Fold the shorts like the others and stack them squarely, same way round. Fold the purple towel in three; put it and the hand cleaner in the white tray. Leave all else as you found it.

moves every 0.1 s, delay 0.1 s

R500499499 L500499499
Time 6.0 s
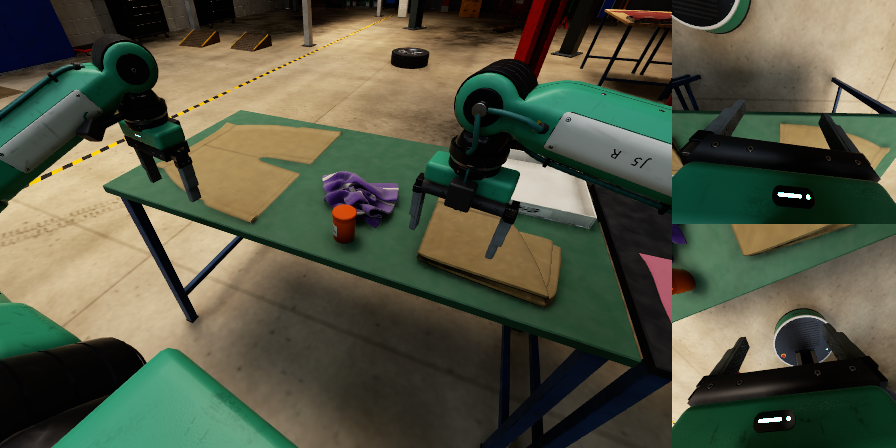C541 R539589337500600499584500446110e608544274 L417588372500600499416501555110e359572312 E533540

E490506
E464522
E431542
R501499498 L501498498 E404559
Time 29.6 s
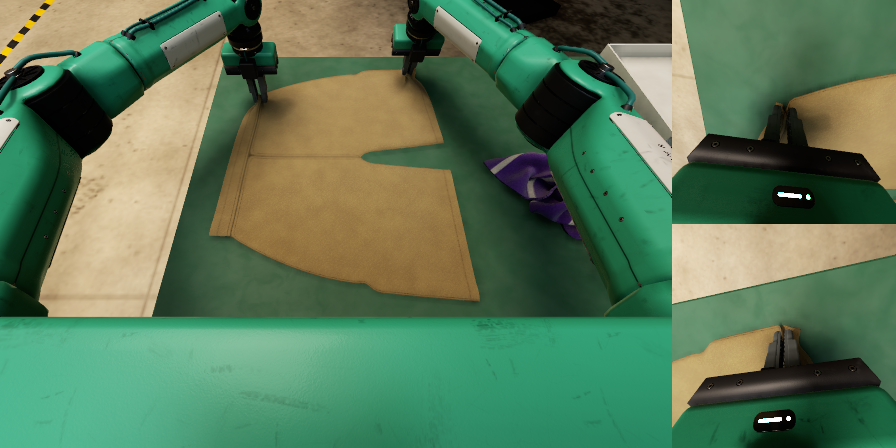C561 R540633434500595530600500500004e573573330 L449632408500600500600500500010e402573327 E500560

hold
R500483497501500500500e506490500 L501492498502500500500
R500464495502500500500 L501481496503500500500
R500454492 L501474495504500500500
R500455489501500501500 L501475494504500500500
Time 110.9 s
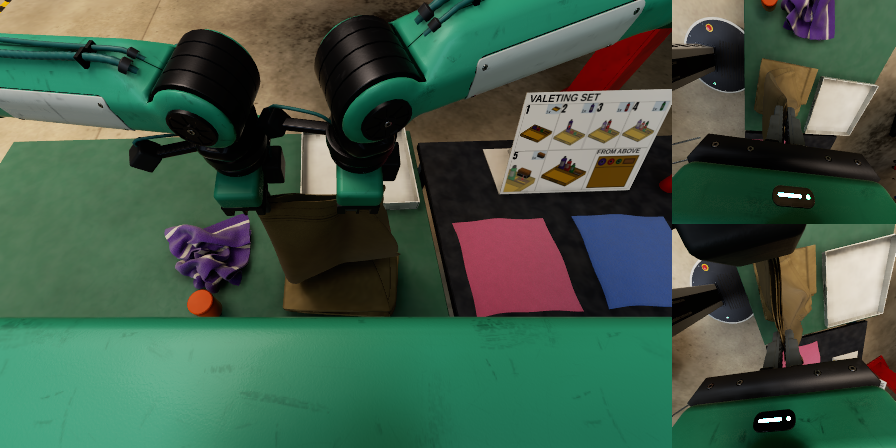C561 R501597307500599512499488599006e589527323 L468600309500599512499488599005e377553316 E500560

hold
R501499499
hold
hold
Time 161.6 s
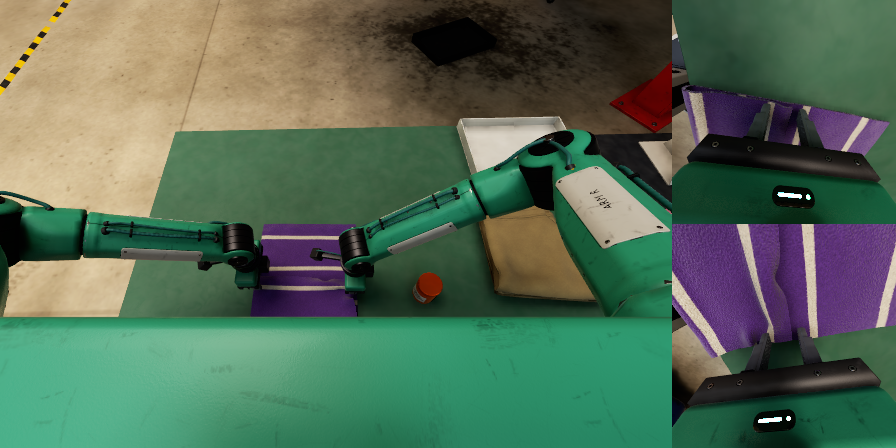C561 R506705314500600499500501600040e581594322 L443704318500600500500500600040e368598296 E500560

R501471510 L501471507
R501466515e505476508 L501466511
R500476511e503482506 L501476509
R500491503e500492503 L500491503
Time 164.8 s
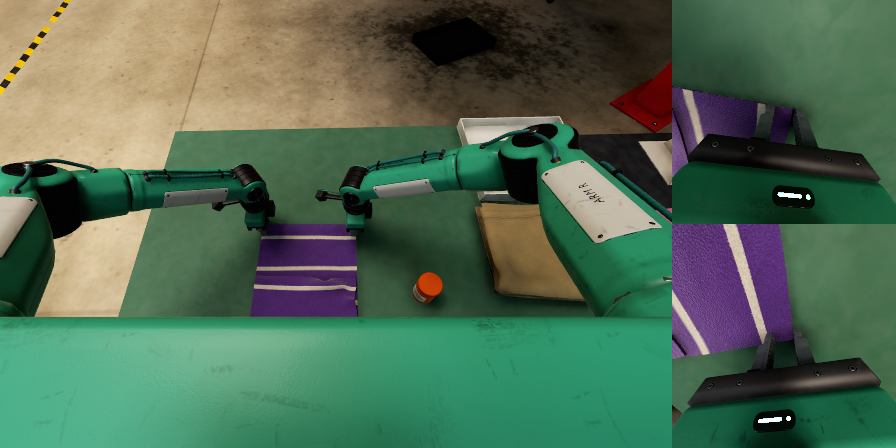C561 R507707356500600500500500600027e573594324 L443707359500600500500500600027e384598309 E500560

hold
R501502499
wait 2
L501499499500500500505
L501497498
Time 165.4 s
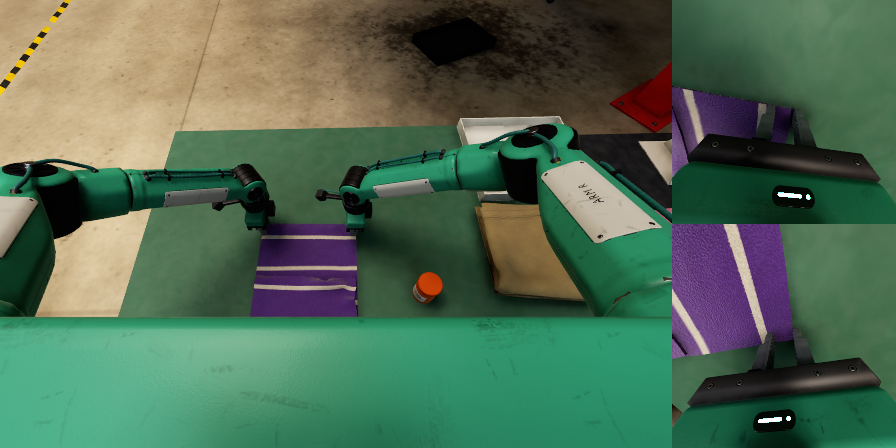C561 R507707356500600499500501600027e573594324 L443707359500600500500500600026e384598309 E500560

L501497496
L501499494
L501502496
R501502499501500500495 L501504498500500501494
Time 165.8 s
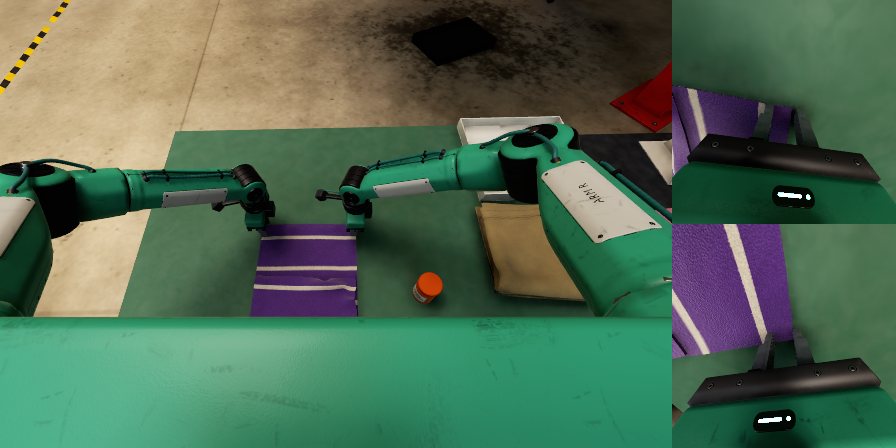C561 R507707356500600499500501600027e573594324 L443706357501600500500500600031e383598309 E500560

R501502498 L501503498
R501503498500500500493 L500502498501500500495
R501503497 L500502497
R501502497500501500494 L500502497500500500494
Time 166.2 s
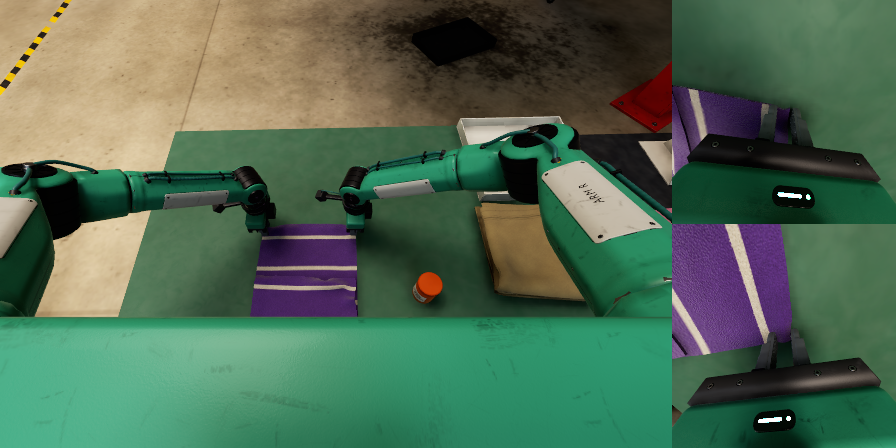C561 R507707356500600500500500600020e573594324 L443707357500600500500500600020e383598309 E500560

R501503497 L500502496
R501503497500500500493 L500502496500500500493
R501502496500500500493 L500502496500500500493
R502503497500500500495 L500502496
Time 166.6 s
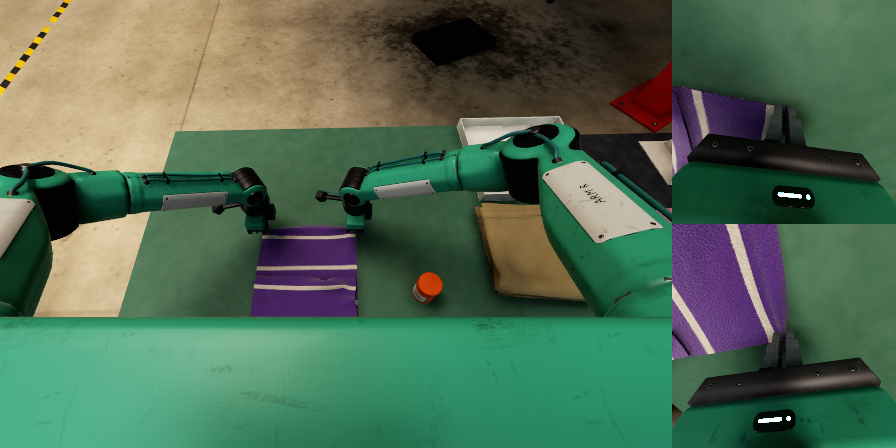C561 R507707355500600500500500600006e573594324 L443707356501600500500500600006e383598308 E500560

R502503497
hold
hold
R501501497501500499500 L500500498
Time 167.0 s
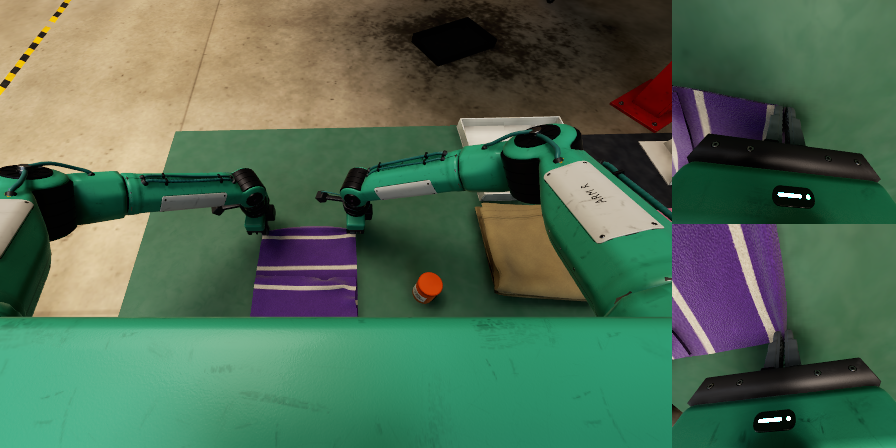C561 R507707355500600500500500600004e574594324 L443707355501600500500500600006e382598308 E500560

R501491494503500499500e502491503 L499490495503500501500
R501482491505500500500e507483505 L499481493505500501500
R500484493 L499483495504500500500
R500493496
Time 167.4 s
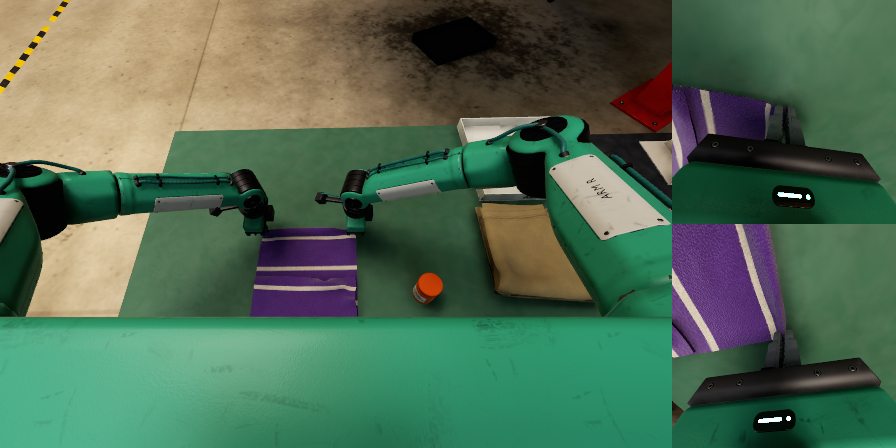C561 R507703352500600505500495600004e576589325 L443702353500600505500495600006e378595306 E500560

hold
hold
hold
hold
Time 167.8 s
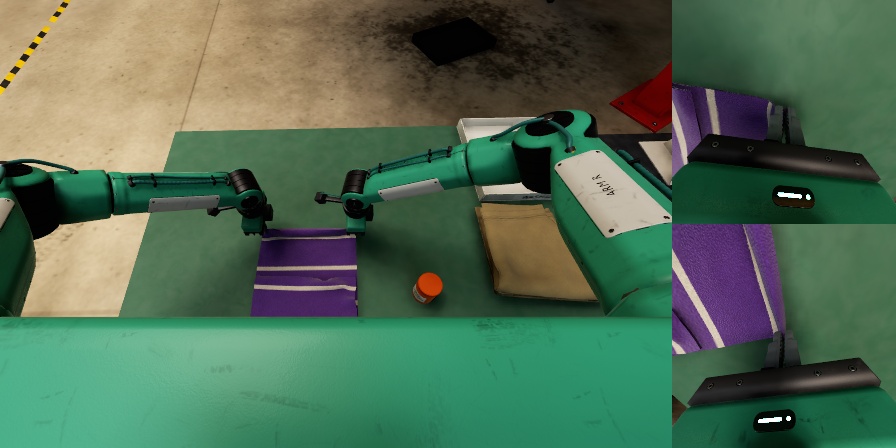C561 R507702352500600505500495600004e576589325 L443702353500600505500495600006e378595306 E500560

R501494494502500500500 L501493493502500500500
R501488489504500500500 L500488489504500500500
R500486487505500500500 L500486487505500500500
R500487487505500500500 L500487487504500500500
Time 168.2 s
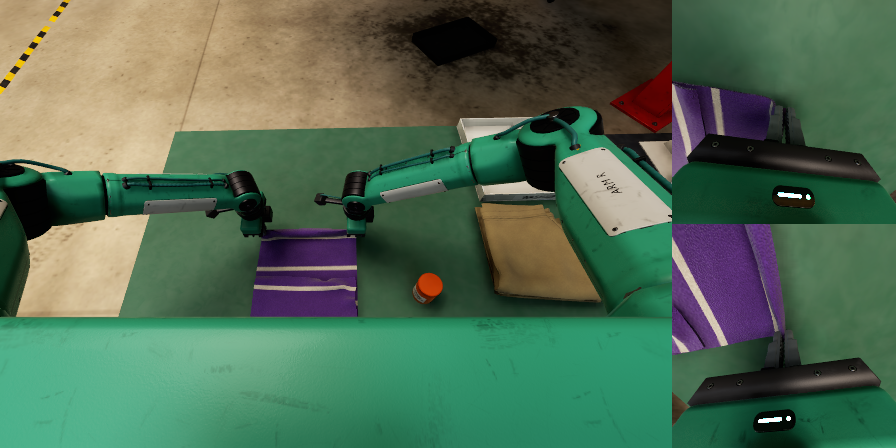C561 R507699350500600508500492600004e579586325 L443699351500600509500491600006e374593304 E500560

R500487488505500500500 L500487488504500500500
R500487488505500500500 L500487488505500501500
R500486485505500500500 L501486485505500500500
R500485482506500500500 L500484482506500500500
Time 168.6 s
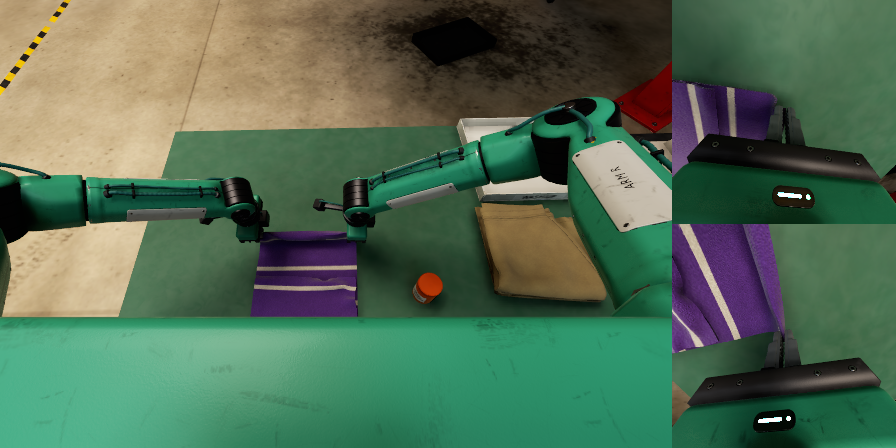C561 R507694345500599516500484599004e582583325 L443693346500599516500484599006e369591301 E500560

R500483481507500500500e504493501 L500483481507500500500
R500483481507500500500e502492502 L500484481507500500500
R500484481506500499500e502496501 L500484481506500500500e490496492
R500485481506500499500e502499500 L500485481506500500495e491496492
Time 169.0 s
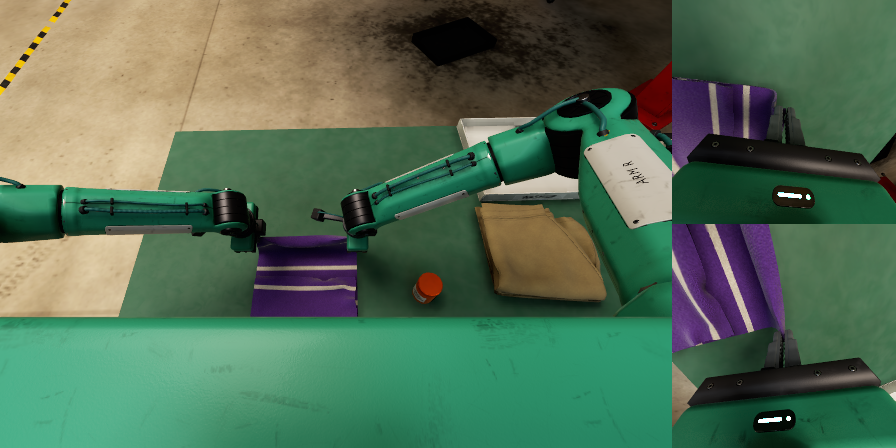C561 R507687337500597525500475597004e584580326 L443686338500597525500475597006e363589296 E500560

R500488481507500500500e501501499 L501487482507500500500e492499491
R500491481507500500500e499504499 L501491481507500501500
R500493480507500500500e498506499 L500492480507500501500
R500493480507500500500e497506499 L500493480506500500500
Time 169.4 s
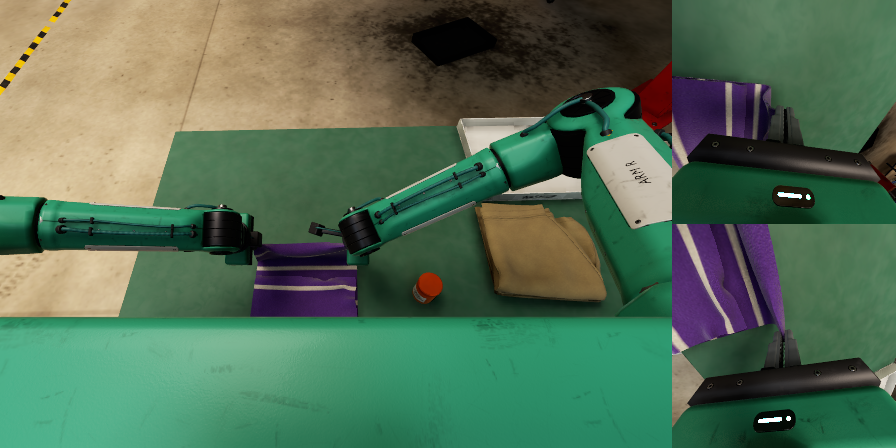C561 R507682329500594534500466594004e584581326 L442681330500594535500465594003e360590292 E500560

R500493480507500500500 L500493481506500500500
R500494481507500500500 L500494481507500500500
R500500482507500500500 L500500482507500500500
R500507483507500500500 L501506483507500500500
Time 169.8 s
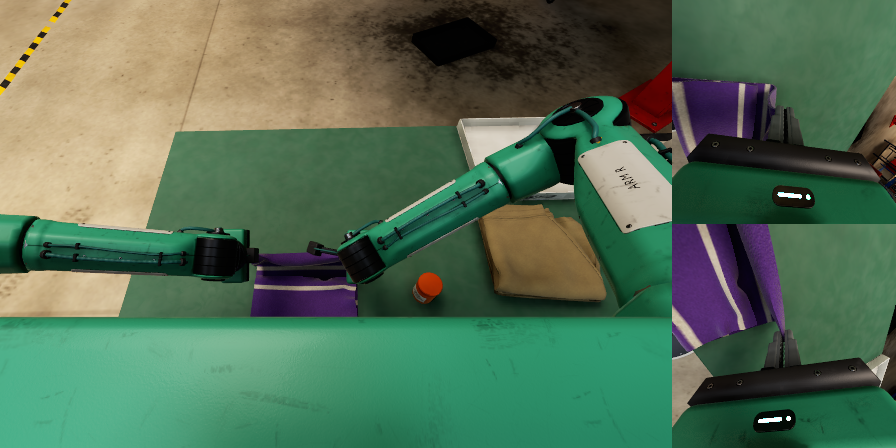C561 R506680321500590544500456590004e582586325 L442679322500590544500456590003e357593287 E500560

R500510483507500500500 L501509483507500500500
R500509483507500500500e495524492 L500509483507500500500
R501509483507500500500e500529488 L500509483507500501500
R501510483507500500500e499528488 L500509483507500501500
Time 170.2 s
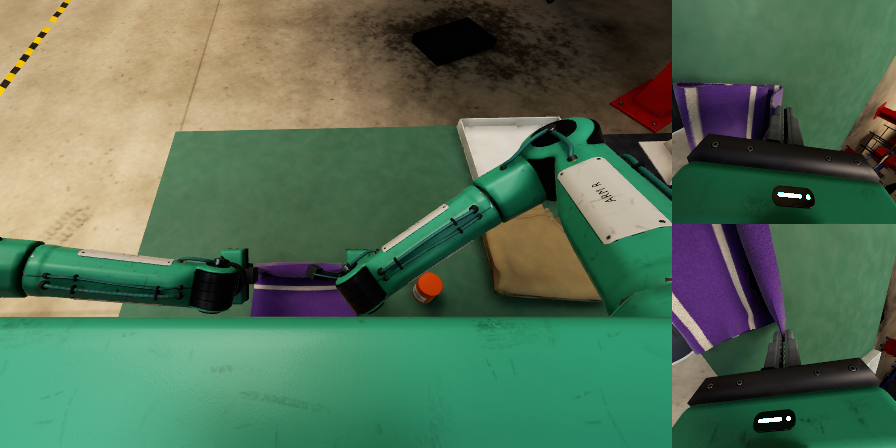C561 R506683314500585552500448585004e581596321 L442683315500585552500448585003e357598283 E500560

R501512483507500500500e499529485 L501511483507500500500
R501513483507500500500e500531482 L500513483507500500500
R501515483507500500500e498529483 L500515483507500500500
R501515483507500500500e498529481 L500515482507500500500
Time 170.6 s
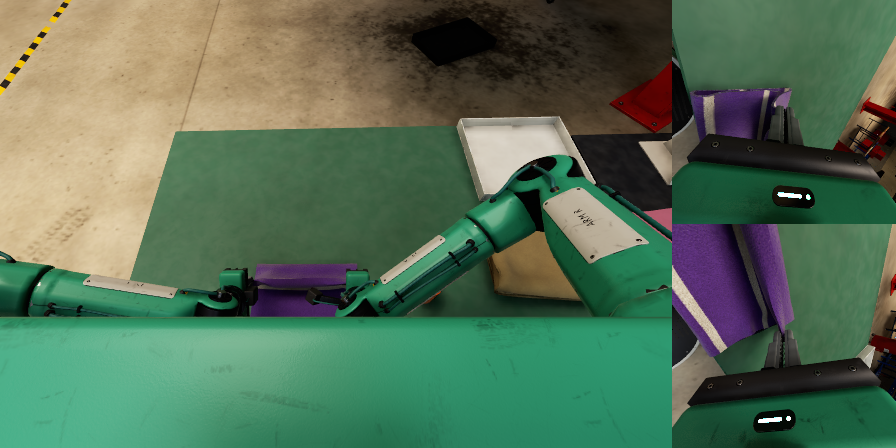C561 R506689307500580561500439580004e580609315 L442688308500579561500439579003e358605278 E500560

R500515483507500500500e500530478 L500514482507500500500
R500515483507500500500e502530475 L500514483507500500500
R501513483507500500500e503529474 L500513483507500500500
R501511483507500500500e504527474 L501511483507500500500
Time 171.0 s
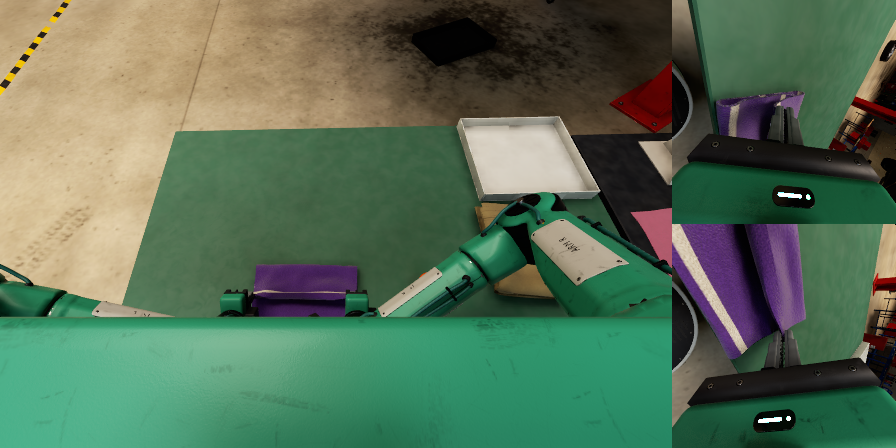C561 R506696300500573568500432573004e580622304 L442695301500573569500431573003e361612274 E500560

R501510483507500500500e503525473 L501510484507500501500
R500510484507500500500e503523472 L500510484507500501500
R501508485507500500500e503521473 L500508485507500500500
R501506486507500500500e503518476 L500506487506500500500
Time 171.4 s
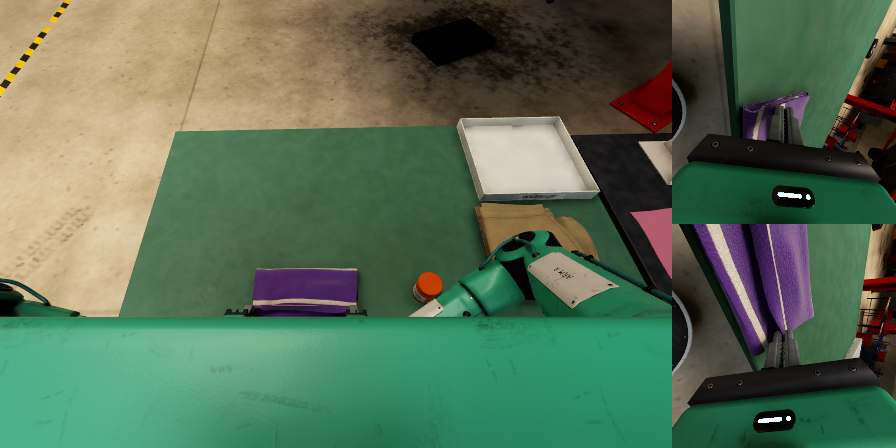C561 R506700294500566575501425566004e582632293 L442700295500565576500424565003e363617270 E500560

R501503492e502511485 L500503492
L500500497
R501500500
hold
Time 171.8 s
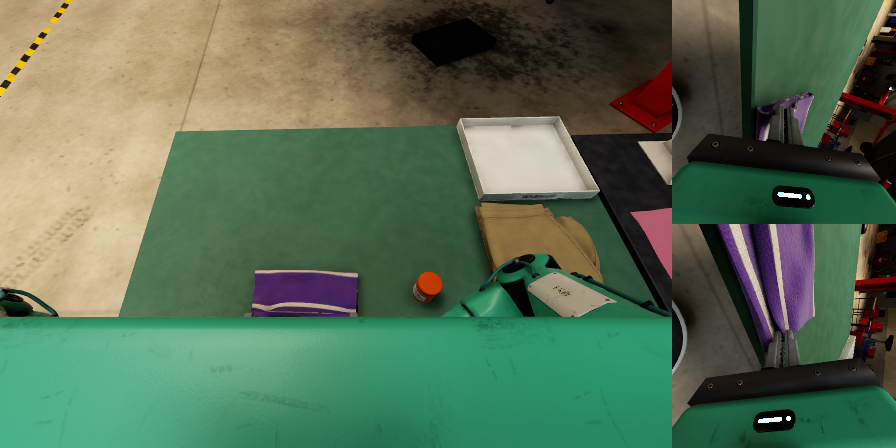C561 R506701291500562578501422562004e583634289 L442700292500562578500422562003e364619269 E500560

L500499499501500500500
hold
R500499498 L500499497
R500498496e503503494 L501499494
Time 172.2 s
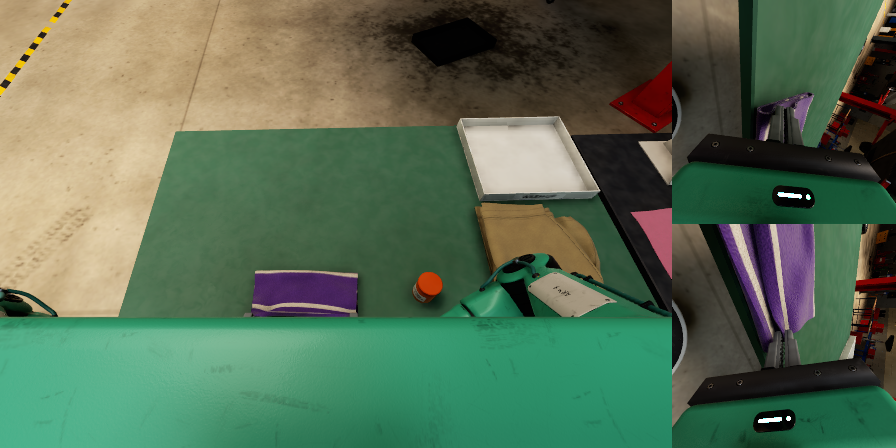C561 R506701291500562578501422562004e582635289 L442700292500562579500421562003e364619269 E500560

R501497494e506505490 L501498491
R501497493e506505489 L501497490
R501497495501500500500e504503492 L501497492
Re502501496
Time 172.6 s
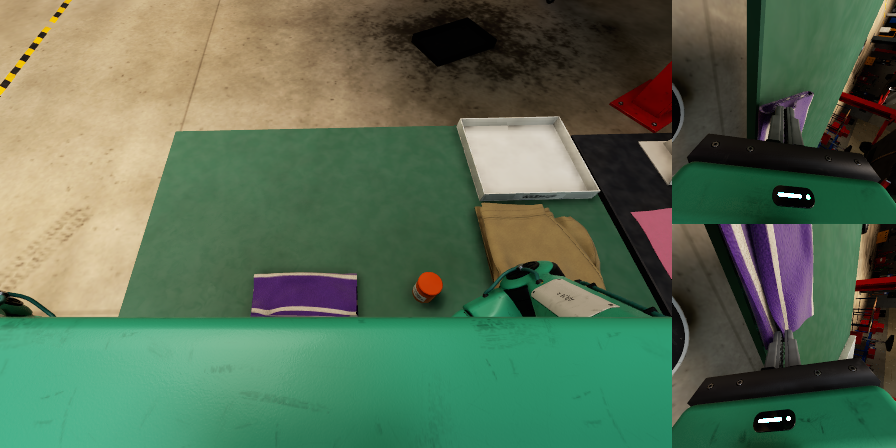C561 R506701289500563578501422563004e584637285 L442700289500562578500422562003e364619267 E500560

hold
hold
hold
hold
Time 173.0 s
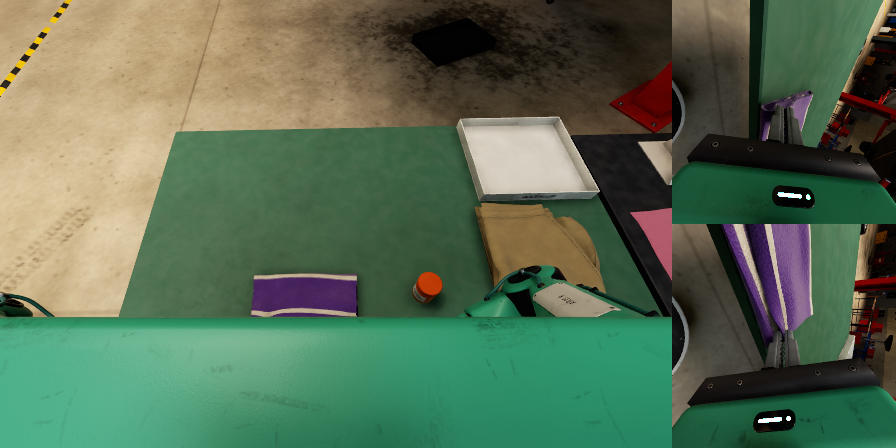C561 R506701289500562578501422562004e585637285 L442700288500562578500422562003e364620267 E500560

R500498501500500500510e503501498 L500498501500500500510
R500496502500500500516e505501496 L500496502500500500517
R501495502e504500498 L501495503
R501495502500500500510 L501495503500500500510
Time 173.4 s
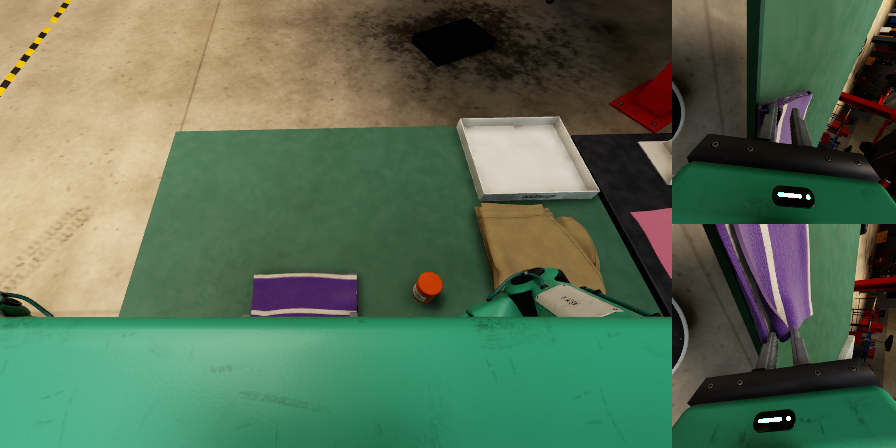C561 R505699290500562578501422562020e586637284 L442699290500562578500422562020e364619268 E500560

R501495503 L501495503
R501495502 L500495501
R501496495 L500495494
R500496488501500500503e503506489 L501495487500500500503
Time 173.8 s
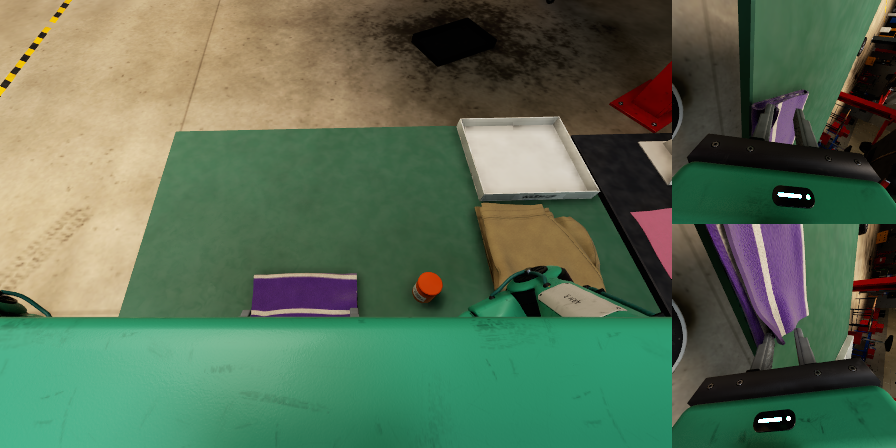C561 R506698290501563578500422563030e587637284 L442697290500562578500422562030e363618267 E500560

R500495483e506510480 L501495483e501503497
R501496482e508510477 L501495483e501503497
R501496483e505507482 L501496485e501503496
R501496486e504506484 L501496486
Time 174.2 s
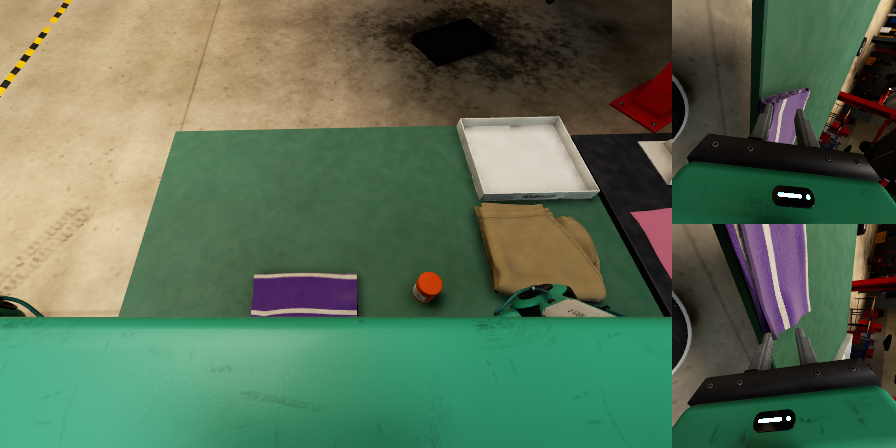C561 R506696283500562578501422562033e589640276 L442695283500562578500422562033e363619266 E500560

R501497491e503504489 L501497491
Re502502495
hold
R500500500
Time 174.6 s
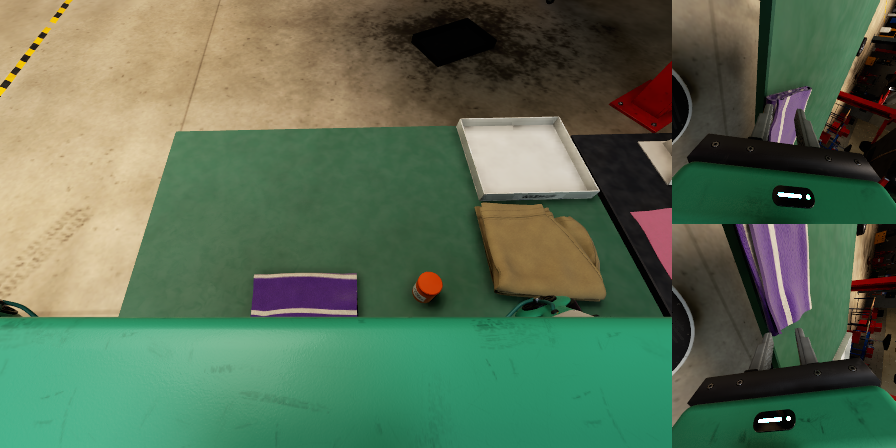C561 R506695281501562578501422562033e590642273 L442695281500562578500422562033e363619265 E500560

L500499499
hold
hold
L500500498
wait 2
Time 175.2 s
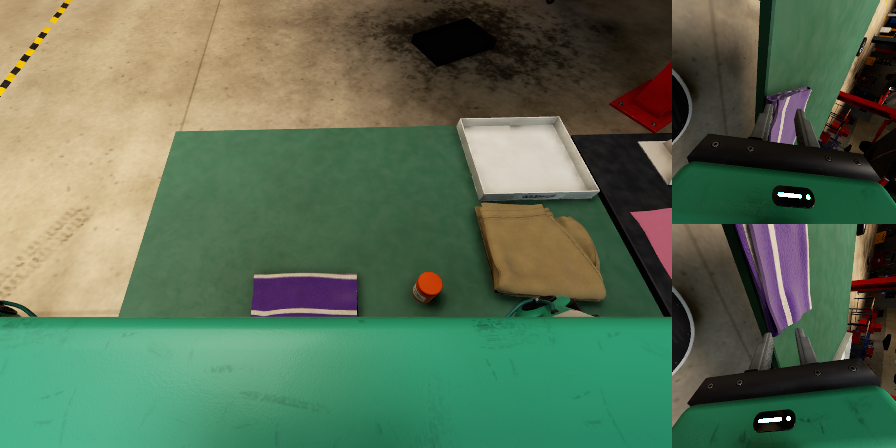C561 R506695281500562578500422562033e590642273 L441695281500562578500422562033e362619265 E500560

hold
B496500500
B484500500
B468500500
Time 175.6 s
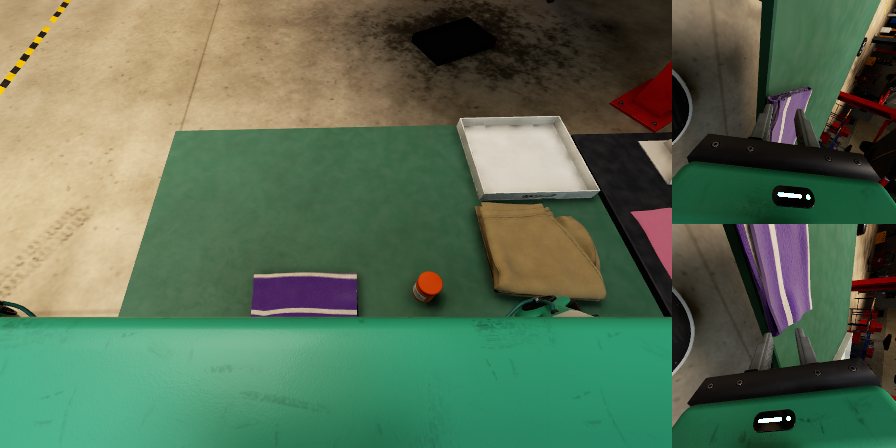C561 R506695280500562578501422562033e590641270 L441695279500563578500422563033e362619262 E500560

L501498495 B455500500
B450500500
B454500500
B465500500
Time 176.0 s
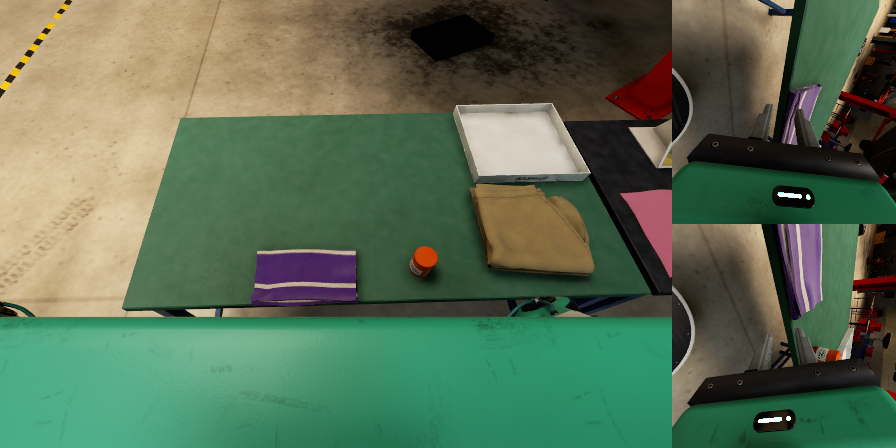C561 R506695282500562579500421562033e589642275 L441694281500562578500422562033e363620267 E500560

B480500500
hold
hold
hold
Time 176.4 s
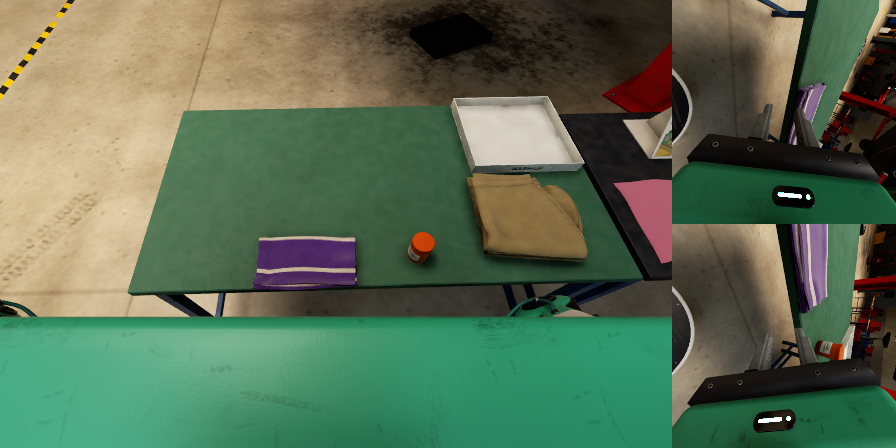C561 R506695282500562578501422562033e590642273 L441695281500562578500422562033e363619265 E500560

hold
hold
R499502508503500500518 L503502509503500500518
R498506521506500500535 L506505523506500500535
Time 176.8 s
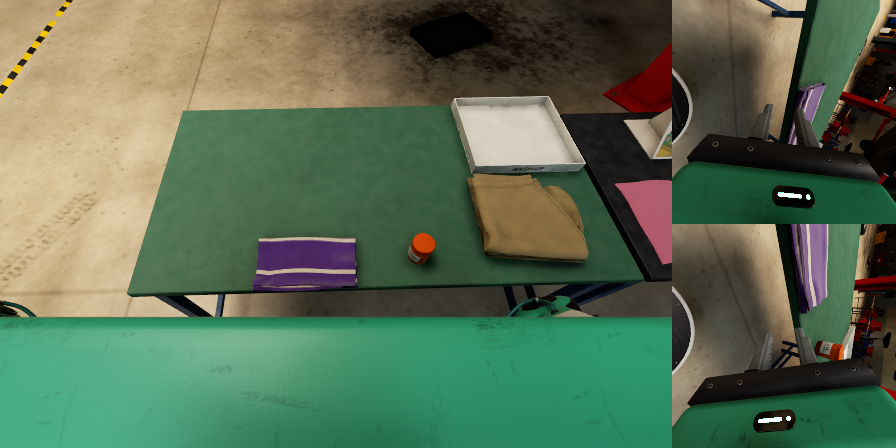C561 R505696283500561580500420561041e589642274 L442695283500561579500421561036e363620266 E500560

R499507527506500500500 L508506528507500500500
R499506526506499500523 L507506526507500501527e511506511
R498506524507499500500 L507505525507500501500
R498507523506500500507e493497510 L507506525506500500507
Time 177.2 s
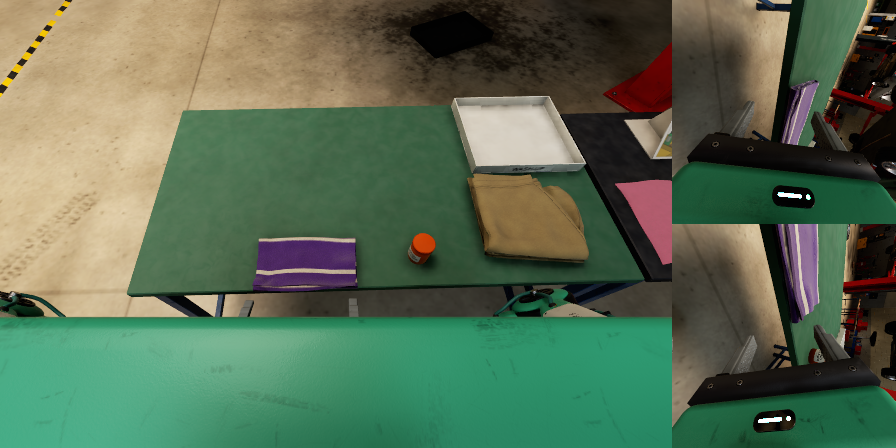C561 R504699294500553585500415553085e588640276 L445698294500552585501415552085e368622269 E500560

R499508525504500500500e495496511 L505508527
R500510528501500500507e497495511 L501510530501500500508
R501512529500500500500e499495510 L500511531
R501511527e498495509 L501511529
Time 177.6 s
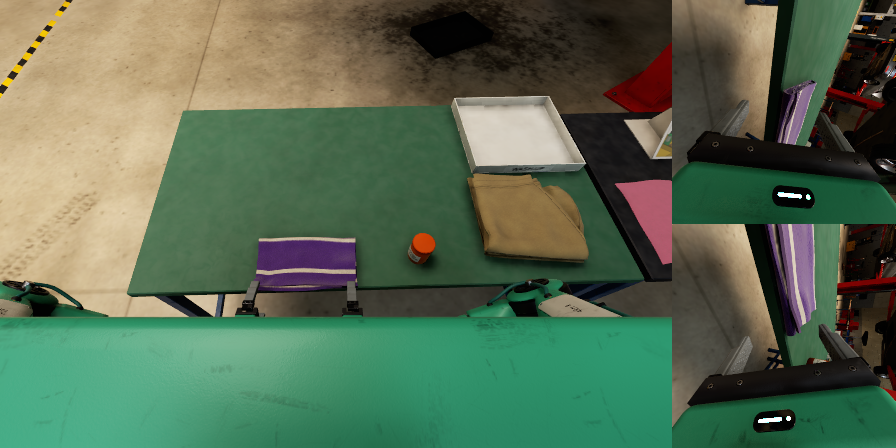C561 R504704306500550587500413550099e586639281 L446702307500550587500413550100e371622274 E500560

R501512518 L501512519
R501512508 L500512508
R501512503 L500512503
R500511502 L501511502
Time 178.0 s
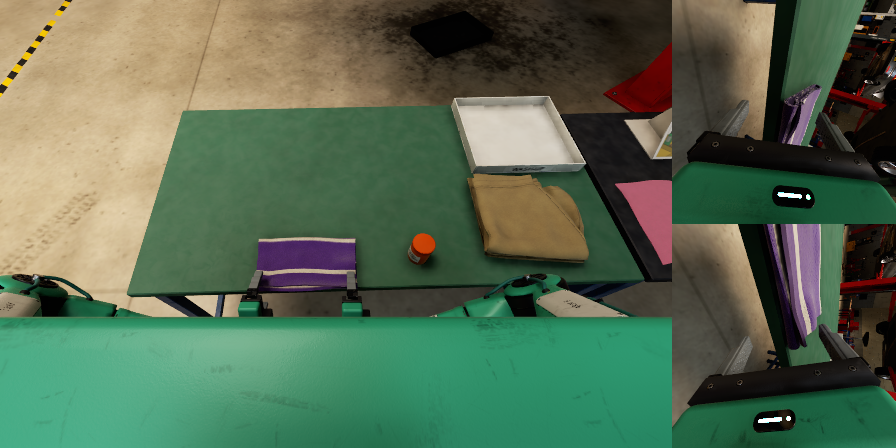C561 R504709312500550587500413550099e585639281 L446708313500550587500413550100e373624275 E500560

R500507501 L501507501
L500502500
hold
hold
hold
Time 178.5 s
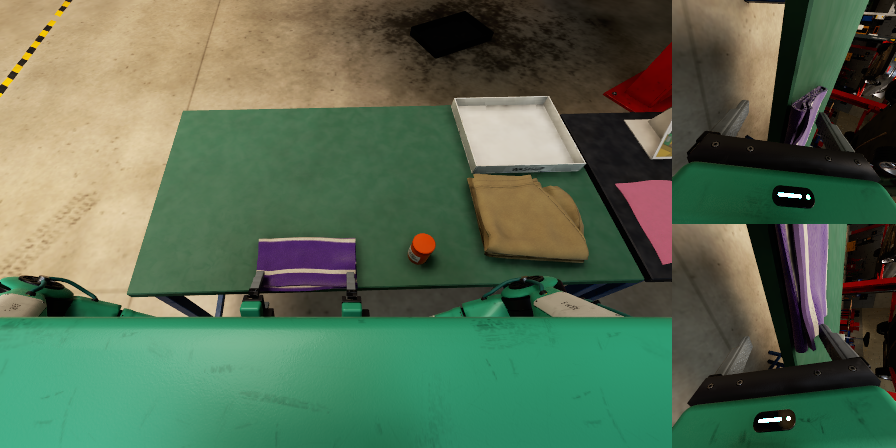C561 R504711312500550587500413550099e584639281 L446710314500550587500413550100e374624275 E500560

hold
L501499500
hold
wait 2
R501507501 L500507500
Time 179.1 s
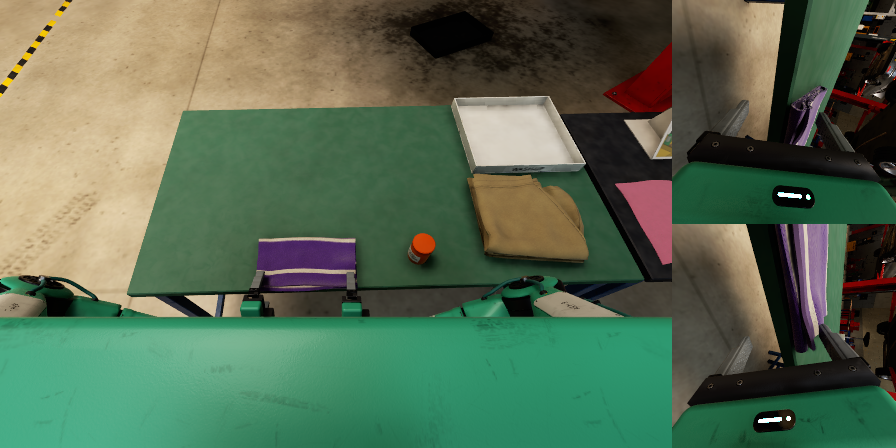C561 R504711312500550587500413550099e584639281 L446710314500550587500413550100e374624275 E500560

R501514502 L500513500
R500512502 L501511500
R500506500 L501505499e505502503
R501504499 L500503499
